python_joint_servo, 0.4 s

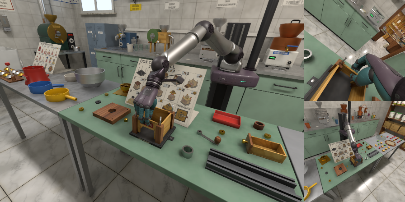R joints 40 68 20 48 3 30 -33, 731 -342 94, 6 -1 -100, 99 -12 6, 2, tips 15 38 124, 24 56 125, 6 55 125, -10 41 58, -21 39 54. Torso joints 667. Base. Camera 1167 -172 419, -84 -30 -45, -35 93 4
arm.servo_j([0.700, 1.187, 0.348, 0.832, 0.048, 0.516, -0.581])
arm.gripper.move(0.002)
arm.move_thumb(0.015, 0.038, 0.124)
arm.move_index(0.024, 0.056, 0.125)
arm.move_middle(0.006, 0.055, 0.125)
arm.move_ring(-0.010, 0.041, 0.058)
arm.move_little(-0.021, 0.039, 0.054)
torso.move(0.667)
base.move(0.000, 0.000, 0.000)

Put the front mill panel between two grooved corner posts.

arm.servo_j([0.702, 1.203, 0.351, 0.833, 0.048, 0.500, -0.589])
arm.gripper.move(0.000)
arm.move_thumb(0.016, 0.040, 0.123)
arm.move_index(0.024, 0.055, 0.125)
arm.move_middle(0.006, 0.054, 0.125)
arm.move_little(-0.021, 0.038, 0.054)
